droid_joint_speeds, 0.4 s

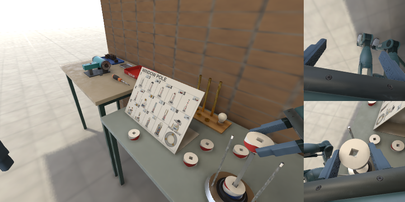R joints -9 55 43 128 -71 94 -32, 329 -310 270, 35 67 -65, 89 -46 0, 57. L joints 132 74 -109 124 -68 102 -130, 330 309 291, -1 0 -100, 0 -100 0, 110. Torso joints 314. Base. Head -8 32. Camera 118 -12 544, 84 -12 -53, -14 -99 0

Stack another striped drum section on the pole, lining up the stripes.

[-0.17, -0.23, -0.07, 0.02, -0.22, -0.03, -0.23, 0.49, 0.00, 0.00, 0.00, 0.00, 0.00, 0.00, 0.00, 0.00, 0.000, 0.000, 0.000, 0.000, 0.00, 0.00]
